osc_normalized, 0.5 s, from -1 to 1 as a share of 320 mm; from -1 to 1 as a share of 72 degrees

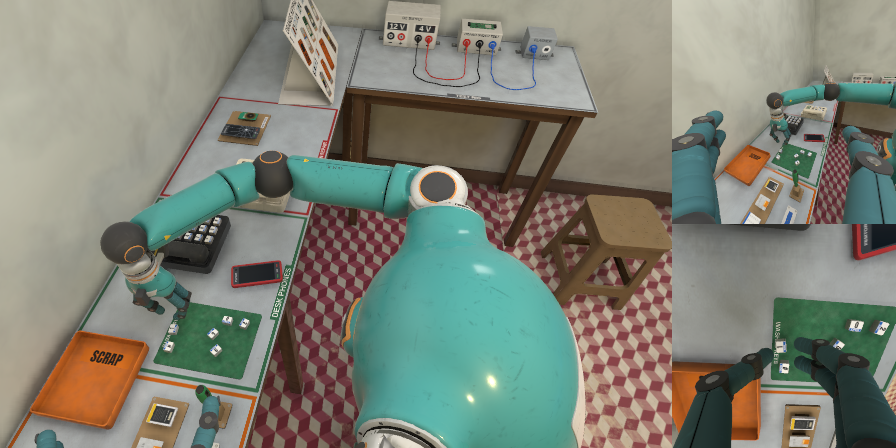R 562 23 73, -2 -1 -100, -97 -23 2, 22, tips 0 -20 145, 12 19 147, -12 19 146. L 326 286 421, 57 -81 -17, -82 -55 -14, 126, tips 0 75 145, 12 -74 147, -12 -74 147. Base. Camera 103 334 879, 18 -61 -77, -96 -29 0

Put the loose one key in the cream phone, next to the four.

[0.001, 0.044, -0.086, 0.000, 0.000, 0.000, 0.65, 0.000, 0.000, 0.000, 0.000, 0.000, 0.000, 0.000, 0.000, 0.000, 0.000, 0.000, 0.000, 0.000, 0.000, 0.000, -1.00, 0.000, 0.000, 0.000, 0.000, 0.000, 0.000, 0.000, 0.000, 0.000, 0.000, 0.000, 0.000]
